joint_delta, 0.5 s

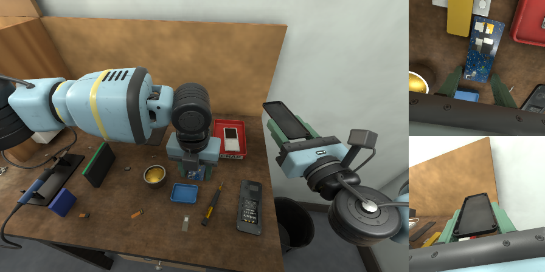R joints 130 49 -117 135 -23 -69 -70, 561 -127 146, 94 34 1, 34 -94 -1, 52. L joints 127 25 -96 104 90 -85 77, 489 68 13, 0 0 -100, -4 -100 0, 54. Torso joints 268. Base. Head 8 45. Camera 236 11 411, 70 10 -71, 14 -99 0

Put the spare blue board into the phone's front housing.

R500500500500500500500490 L516494518474523478478507
